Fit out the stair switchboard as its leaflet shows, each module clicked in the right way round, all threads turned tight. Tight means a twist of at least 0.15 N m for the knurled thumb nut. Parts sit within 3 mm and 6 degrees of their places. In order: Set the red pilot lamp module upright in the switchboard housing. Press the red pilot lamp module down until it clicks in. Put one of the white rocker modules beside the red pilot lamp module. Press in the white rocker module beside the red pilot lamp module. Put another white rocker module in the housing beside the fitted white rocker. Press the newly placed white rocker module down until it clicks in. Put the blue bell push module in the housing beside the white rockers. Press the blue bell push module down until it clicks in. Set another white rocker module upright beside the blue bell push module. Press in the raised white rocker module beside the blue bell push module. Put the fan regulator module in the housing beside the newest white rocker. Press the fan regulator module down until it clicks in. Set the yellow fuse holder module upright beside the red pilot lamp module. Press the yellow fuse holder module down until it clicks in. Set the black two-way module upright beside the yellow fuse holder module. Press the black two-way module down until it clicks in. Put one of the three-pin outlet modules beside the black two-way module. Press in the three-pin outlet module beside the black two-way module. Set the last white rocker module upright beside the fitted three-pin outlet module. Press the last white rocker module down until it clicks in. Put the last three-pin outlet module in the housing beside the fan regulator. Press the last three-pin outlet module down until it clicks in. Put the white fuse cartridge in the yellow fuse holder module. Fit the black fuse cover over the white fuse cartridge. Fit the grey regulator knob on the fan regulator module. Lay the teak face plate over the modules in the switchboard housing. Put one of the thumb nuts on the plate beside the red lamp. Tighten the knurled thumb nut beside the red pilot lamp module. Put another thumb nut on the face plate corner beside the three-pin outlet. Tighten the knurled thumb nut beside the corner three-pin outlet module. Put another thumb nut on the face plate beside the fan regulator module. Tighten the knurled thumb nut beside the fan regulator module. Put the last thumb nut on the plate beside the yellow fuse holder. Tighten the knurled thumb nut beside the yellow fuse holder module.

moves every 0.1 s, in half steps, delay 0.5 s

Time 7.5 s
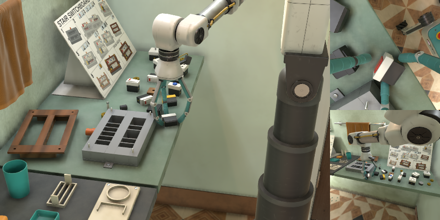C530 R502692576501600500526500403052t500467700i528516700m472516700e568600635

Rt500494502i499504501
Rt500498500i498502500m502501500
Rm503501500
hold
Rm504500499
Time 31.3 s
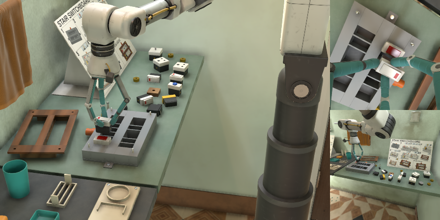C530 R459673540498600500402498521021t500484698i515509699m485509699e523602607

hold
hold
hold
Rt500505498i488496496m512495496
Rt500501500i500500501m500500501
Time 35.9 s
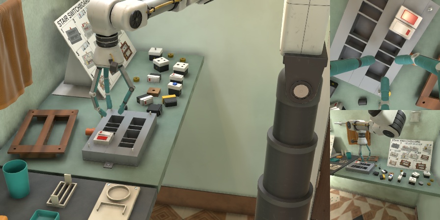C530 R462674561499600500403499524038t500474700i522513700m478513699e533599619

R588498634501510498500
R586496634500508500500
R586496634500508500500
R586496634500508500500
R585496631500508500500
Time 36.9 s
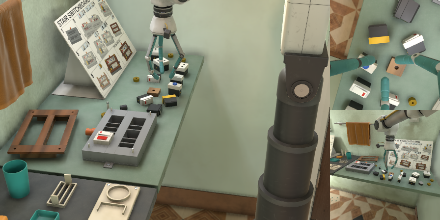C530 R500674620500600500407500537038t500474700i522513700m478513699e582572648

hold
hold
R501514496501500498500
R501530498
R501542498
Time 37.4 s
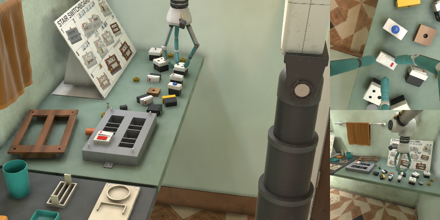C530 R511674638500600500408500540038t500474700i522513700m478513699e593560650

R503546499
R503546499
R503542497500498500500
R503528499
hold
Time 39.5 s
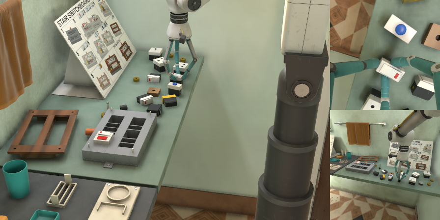C530 R511686638501600500408501540021t500484698i515509699m485509699e590567649

R491408479
R479408455500498500500
R459436418500496500500e472510500
R441464390500492500500
R430488368500492500500
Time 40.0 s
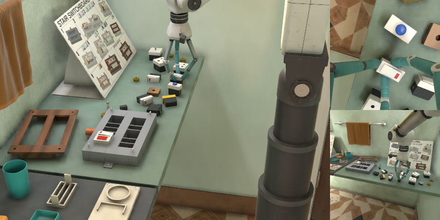C530 R511685638501600500408501540021t500485698i515509699m485509699e590567649

R428496363500492500500
R427498361500492500500
R427496361501492503500
R427498361501492503500
R429498361501492503500i479490492m521490492e395566449
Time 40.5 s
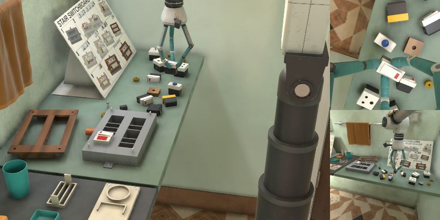C530 R505670627500600500407500538021t500485698i515509699m485509699e588565650

R429498361499490502500
R429498361499490502500
R429498361499492502500
R429498361501492503500
R428498363501492503500
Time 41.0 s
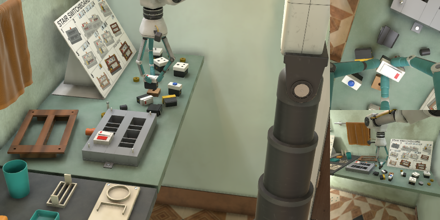C530 R491670601500600500405500533021t500485698i515509699m485509699e567583643

R431500367501492503500e400528408
R442510388501492503500
R457518415
R478518451
R491510477
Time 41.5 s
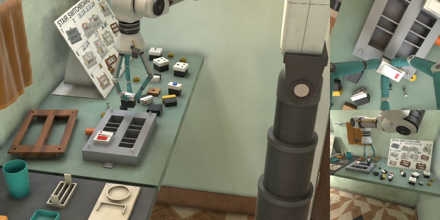C530 R473670568499600500403499526021t500485698i515509699m485509699e543596628

hold
hold
Rt500511497i478490491m522491492
hold
R503502497
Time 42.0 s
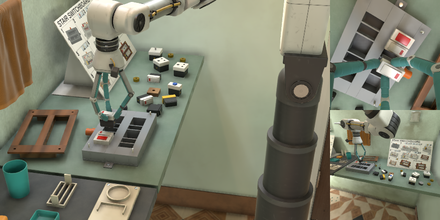C530 R461673547498600501402498521021t500485698i515509699m485509699e526602611

R506512496501498503500
R508520497503498503500
R506524496
R503524497
R501522498
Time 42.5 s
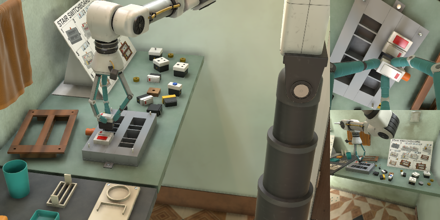C530 R460673546498600501402497521021t500485698i515509699m485509699e526602611

R501518498
hold
hold
hold
hold
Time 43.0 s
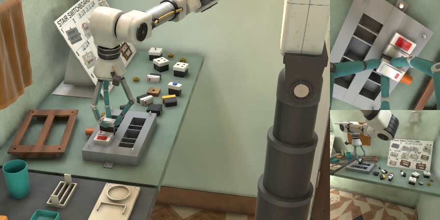C530 R461677546496600502402496520021t500485698i515509699m485509699e527604610

Rt500505498i489495496m511495496
Rt500501500i500500501m500500501
Rt500499500i501500500m499500500
Rt500498500i501501500m499501500
Rt500498500i501501499m499501499
Rt500497500i502501500m498501500
Rt500497500i502502500m498502500
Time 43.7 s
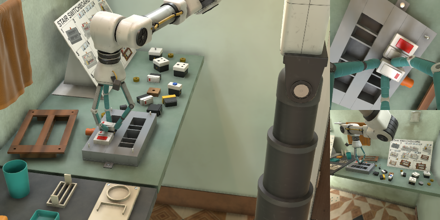C530 R461680546496600502402496520021t500485698i515509699m485509699e528605610

Rt500497500i502501500m498501500
Rt500497501i502501500m498501500
Rt500497501
hold
Rt500498500i501500500
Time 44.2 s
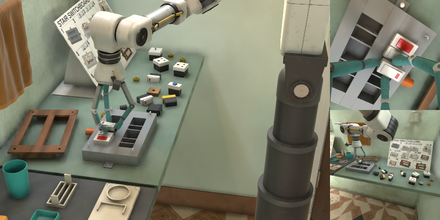C530 R461680546496600502402496520027t500482698i518511699m482511699e528605610

R501494498499500497500m499500500
R501482498497500492500
R498472499495500492500
R499468497
R491474501499500497500
R475484503
R461492507
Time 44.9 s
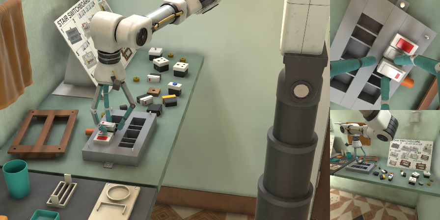C530 R461680546496600502402496520035t500476699i521512699m480512699e528605610

R454496508
R462504509
R479516505
R493528502e499502497
R500530500
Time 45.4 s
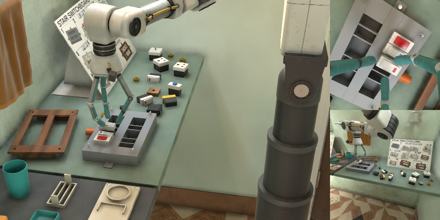C530 R459675546500600500402500520036t500476699i521512699m479512699e526602610

R503532499
R503532499t500500501
R503532499
R503528499t500500502
hold
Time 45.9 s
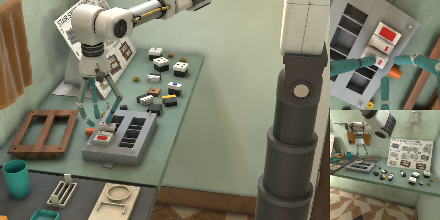C530 R452677548501600500402501520035t500476699i521512699m479512699e522601607

hold
R501498498
R504478501t500500502
R515462516501502503500
R533450536501504503500t500499500i501501500m499501500
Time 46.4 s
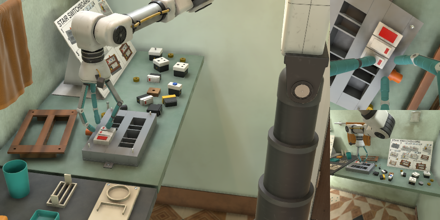C530 R452681548501600499402501520036t500475699i521512699m479512699e522602606

R560460568500506500500t500499499
R578478594500508500500
R590492612500510500500e600474598
R595496616500510500500
R597496616500510500500
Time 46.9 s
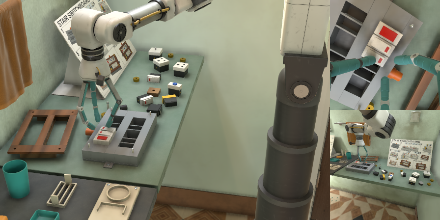C530 R453678549501600500402501520036t500476701i521512699m479512699e523602607

R596498614501510498500
R595498616501510498500
R593496615501510498500
R595496616501510498500
R595496616501510498500
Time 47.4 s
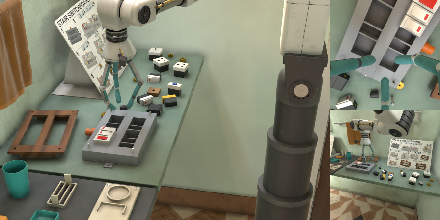C530 R468674569500600500403500526038t500475700i522513699m478513699e540597626

R595498616501510498500
R592498612500510500500
R579496596500508500500
R563496576500506500500
R539496545
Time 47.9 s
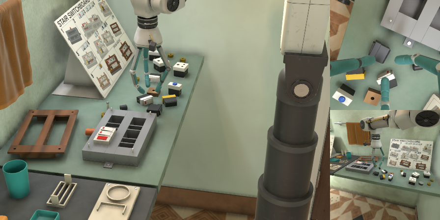C530 R489673594500600499406501533038t500475700i522513699m478513699e566586642

hold
R507498503
R503498499
hold
hold
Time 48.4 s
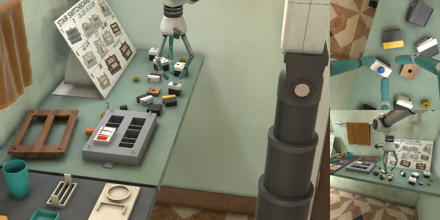C530 R507673617501600499408501540038t500475700i522513699m478513699e587569649

R501520503502506501500
R500540504502510501500
R502552505
R501546503
R503540499502502501500
R501534498
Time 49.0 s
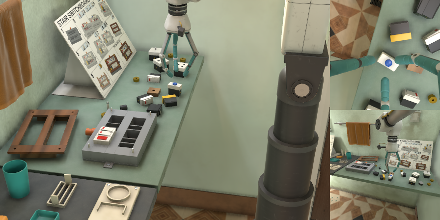C530 R510673620501600499408501540038t500475700i522513699m478513699e589566649

R501524496e494504500
Re497498501
R501502498
Rt500504499i498499500m502499500
Rt500506499i493496500m507496500
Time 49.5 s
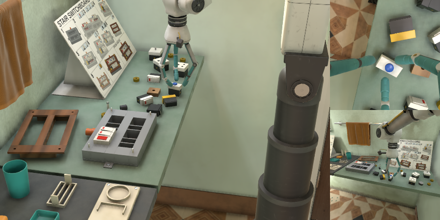C530 R510684621501600500410500545038t500475700i522513699m478513699e587571648

Rt500505500i492495500m508495500
Rt500504500i496498500m504498500
Rt500504500i500501500m499500500
Rt500503499i495497498m505498498
Rt500508497i486492495m514492495
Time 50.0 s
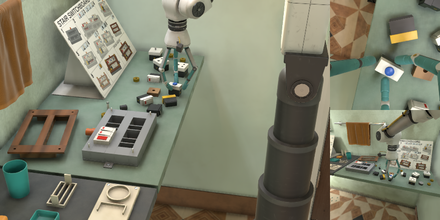C530 R509686621500600501410500545037t500475700i522513699m478513699e586572648

Rt500513495i480488492m520488492
Rt500515495i479489492m520489492
hold
Rt500513496m520490493
hold
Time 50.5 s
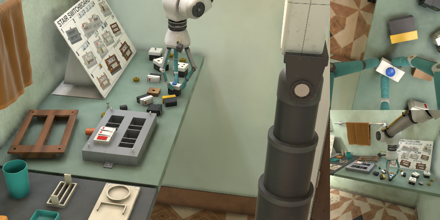C530 R510686621500600501410500545024t500482699i516509699m484509699e586572648

Rt500512496
hold
hold
R501462498
R500428494
R486406475499498502500
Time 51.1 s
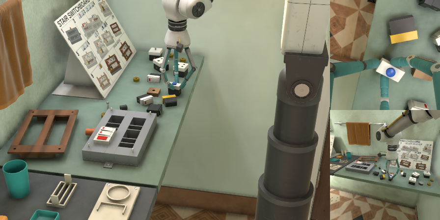C530 R510686621500600501410500545020t500484698i515508699m485508699e586572648

R470410450500494500500
R443438414500492500500
R423468387500488500500
R411488370500486500500
R411496363500486500500e384588456
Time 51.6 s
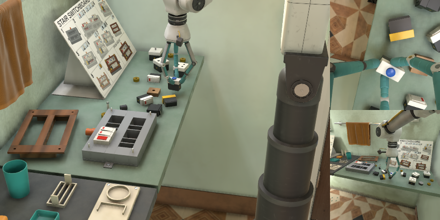C530 R509679621500600501410500545020t500484698i515508699m485508699e587570649

R409498362501486503500e379578447
R409498362501488503500
R409498362501488503500
R409496362501486503500
R411498363501486503500i479490492m521490492
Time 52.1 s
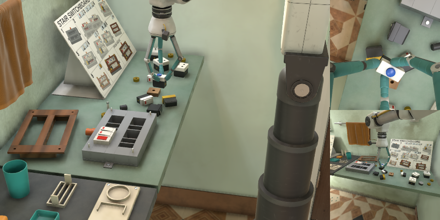C530 R495670601500600500407500538020t500484698i515508699m485508699e576578646

R413500368501486503500
R427510389501488503500e411524419
R445520415
R470518450499496502500
hold
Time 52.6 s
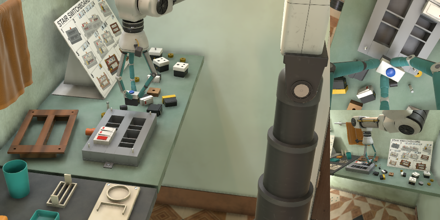C530 R475670572499600501404499528020t500484698i515508699m485508699e548594632

R498502493
hold
hold
R505508498501498503500
R508516497500496504500
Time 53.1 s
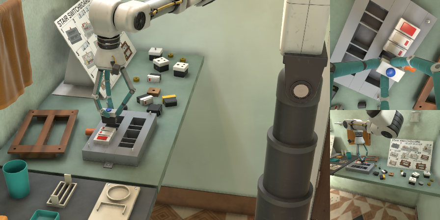C530 R462673553499600501402498522020t500484698i515508699m485508699e529600615

R508524495
R504524495501498503500
R501524496
R501522498
R503514499
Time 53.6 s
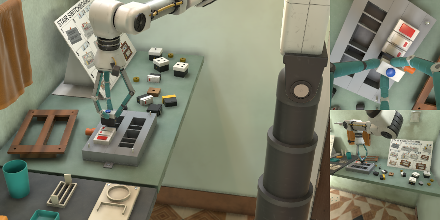C530 R461674552498600501402497521020t500484698i515508699m485508699e529601614

R503506499
hold
hold
Rt500508497i483493494m516492494
Rt500503499i494498498m506497498
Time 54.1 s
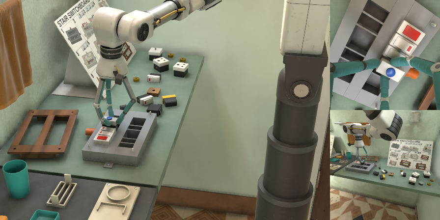C530 R462680552496600501402496520020t500484698i515508699m485508699e531603614

Rt500499500i501500500m499500500
Rt500499500i501501500m499501500
Rt500498500i501501500m499501500
Rt500498500i501501500m499501500
Rt500497500i503501500m497502500
Rt500498500i502501500m498501500
Rt500498501i502501500m498501500
Rt500497501i501501500m499501500
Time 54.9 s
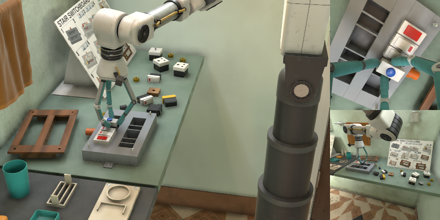C530 R462680552496600501402496520025t500482698i517510699m483509699e531604614

Ri501501500
Ri501501500m499501500
Rt500499500
R501488498500500496500
R499476497497500492500
R499468497
R498470499
R484478502
R467488507
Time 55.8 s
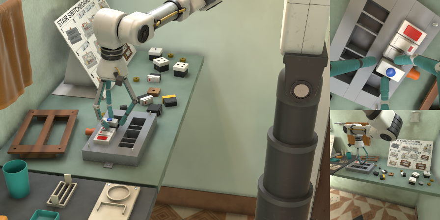C530 R462680552496600501402496520034t500477699i521512699m479512699e531604614

R457494507
R457500507
R471510504
R486520503
R497526501
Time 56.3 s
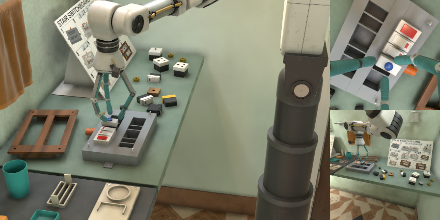C530 R461675552499600500402499520035t500476699i521512699m479512699e529601614

R503530499t500498501
R503532499
R503532499t500498502
R503532499
Rt500498502
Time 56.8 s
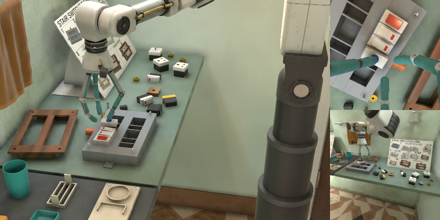C530 R453677554500600500402500520034t500477698i521512699m479512699e526601611

hold
hold
R503498499e501494509
R505482504502502501500t500495502i503502500m497502500
R515476529501516503500t500487502i508505500m492505500
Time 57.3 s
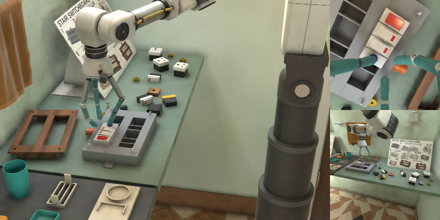C530 R453680554500600499402500520035t500476699i521512699m479512699e526602610

R527474559501532503500t500484500i512507500m488507500
R542484597499552502500t500491499
R550494622500566500500t500498499
R554500638500574500500m499501500
R555500641500576500500e594476574
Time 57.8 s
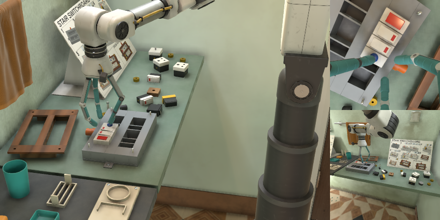C530 R453679554501600500402501520040t500472701i523513699m477513699e525601610

R555498641500578500500
R555498641500578500500
R555500641500578500500
R556500644501578498500
R556500644501576498500
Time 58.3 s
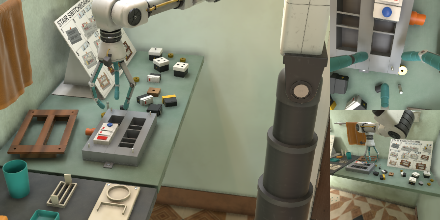C530 R462677578500600500420500559064t500461700i533519699m467519699e539600623

R557498642500576500500e576452542
R555498641502576501500e569450537
R553498636502574501500
R546500616500564500500
R535498593500550500500
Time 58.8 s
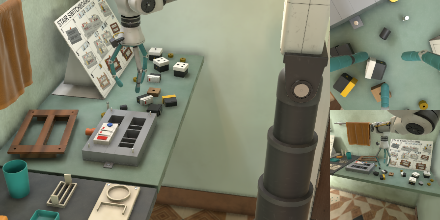C530 R474678609500600499466501594064t500461700i533519699m467519699e559593636

R524498556500530500500
hold
hold
hold
hold
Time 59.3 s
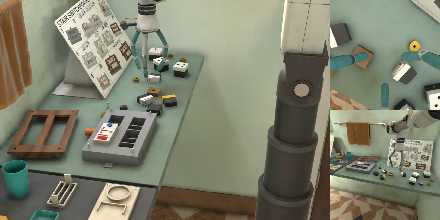C530 R485678636500600500515500599064t500461700i533519699m467519699e574584644

R501514496
R501532496503502499500
R503546497
R501550496
R501550496
R503548497
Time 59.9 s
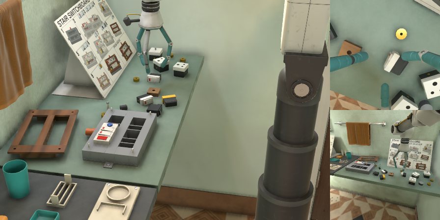C530 R487678643500600499528501596064t500461700i533519699m467519699e577582645

R503532497
hold
hold
Rt500504499i498499500m502499500
R501498498t500506499i496498500m504498500
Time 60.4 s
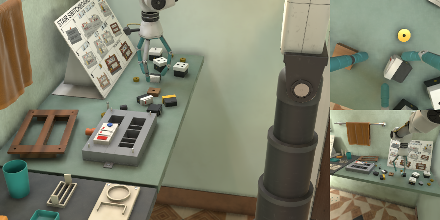C530 R487687643500600500529500596064t500461700i533519699m467519699e575586643

Rt500505500m504498500
Rt500504500i496498500m504498500
Rt500499500i499500500m500499500
Rt500505499i493496499m507496499
Rt500502500i498499500m502499500
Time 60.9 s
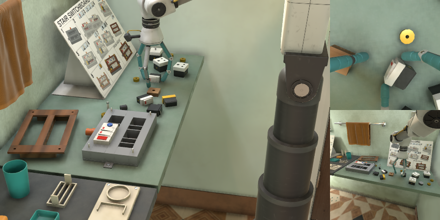C530 R488692643500600500529500596061t500464699i532519699m468519699e575589642

Rt500504499i495497499m506497499
Rt500509498i486493496m514493496
Rt500515496i478488493m522488493
Rt500496502i499501501m500502501
Rt500490503i500505502m500506502
Ri499507502m500508502
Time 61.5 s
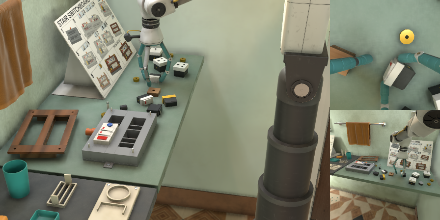C530 R487692643500600500529499596049t500471699i528515699m472515699e575589642

Ri498504500
Rm502502500
hold
Ri497500499m503500499
Ri497499499
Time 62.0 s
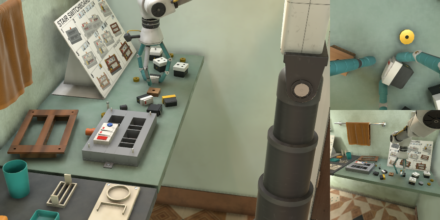C530 R487692643500600500529499596043t500476698i527512699m473512699e575589642

R501492496m503499499
R501464496i496498499
R501432496m504499499
R501402498m504498499
R499390491496500500500
